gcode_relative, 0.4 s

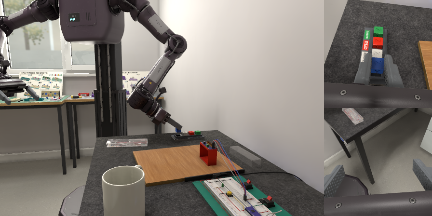R 357 -150 918, 13 84 -53, 99 -17 -1, 110. L 187 486 805, -41 70 -59, 86 50 0, 19. Base. Camera 1081 678 1052, -94 -28 -18, -28 96 0

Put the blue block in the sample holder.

T2 G91 G1 X-1.1 Y-0.5 Z-9.4 A0.0 B0.1 C0.2 S0.0
